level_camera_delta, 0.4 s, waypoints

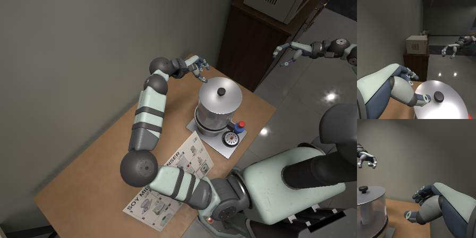R 410 621 545, -72 62 -32, -57 -27 78, 32, tips 12 16 104, 18 62 105, 4 61 105, -10 62 102. L 89 559 433, 71 68 -15, -20 -1 -98, 30, tips 13 -10 105, 12 -68 105, 5 -37 62, -9 -34 55. Base. Camera 1030, -2 91 41, 100 3 0

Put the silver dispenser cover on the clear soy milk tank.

done
